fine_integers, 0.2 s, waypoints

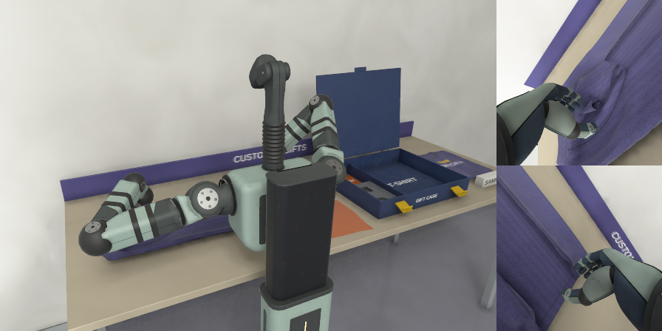R 450 -149 51, 0 1 -100, 100 9 0, 41, tips 13 13 104, 18 66 105, 4 66 105, -10 66 102. L 367 343 67, 0 0 -100, -100 1 0, 40, tips 13 -13 104, 18 -66 105, 3 -66 105, -10 -66 102. Base. Camera -844 491 813, 84 -38 -40, -42 -91 -1
44957,-14935,5061,-21184,-23069,-162,4067,1277,1258,10407,1773,6572,10526,362,6598,10528,-1017,6577,10188,36703,34303,6743,22050,-22300,15,4010,1297,-1312,10410,1775,-6556,10547,305,-6607,10503,-1007,-6644,10169,0,0,0

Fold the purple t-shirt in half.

44122,-14896,6561,-20421,-23747,-164,4119,1255,1212,10431,1769,6566,10528,343,6545,10536,-1014,6584,10184,37014,33996,8323,21711,-22614,0,4018,1274,-1216,10443,1808,-6561,10546,315,-6634,10516,-1004,-6649,10165,14,1,1
